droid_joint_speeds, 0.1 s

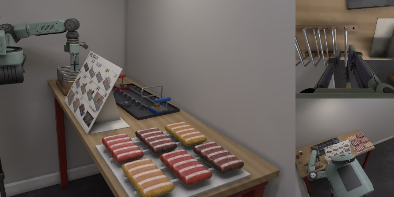R joints -96 109 69 118 63 98 -31, 553 199 130, 0 0 -100, 5 -100 0, 20. Torso joints 613. Base. Camera 275 -1334 505, 42 84 -34, 90 -43 5

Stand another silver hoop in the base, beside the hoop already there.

[-0.02, -0.09, 0.13, 0.13, 0.13, -0.11, -0.04, 0.83, 0.000, 0.000, 0.000, 0.00]
